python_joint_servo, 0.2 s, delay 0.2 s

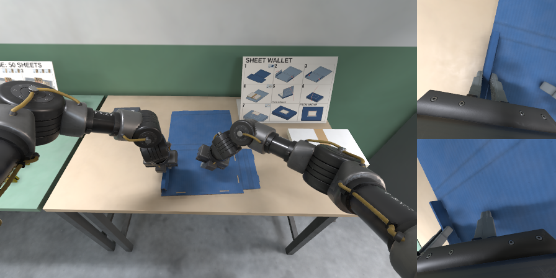R joints 58 9 -74 68 -55 -29 -42, 594 18 837, 27 36 -89, -13 -90 -41, 0. L joints 84 17 -120 88 -53 -25 -18, 582 166 849, 35 3 -94, 4 -100 -2, 19. Torso joints 816. Base. Head 0 48. Camera 125 0 1511, 67 0 -74, 0 -100 0
right.servo_j([1.007, 0.149, -1.289, 1.182, -0.966, -0.510, -0.735])
right.gripper.move(0.000)
left.servo_j([1.459, 0.303, -2.094, 1.544, -0.924, -0.437, -0.310])
left.gripper.move(0.019)
torso.move(0.816)
base.move(0.000, 0.000, 0.000)
head.move(-0.001, 0.839)

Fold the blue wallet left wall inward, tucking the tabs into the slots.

right.servo_j([1.004, 0.144, -1.293, 1.165, -0.970, -0.504, -0.740])
left.servo_j([1.430, 0.309, -2.100, 1.515, -0.880, -0.432, -0.345])
left.gripper.move(0.012)
torso.move(0.815)
base.move(0.000, 0.000, -0.001)
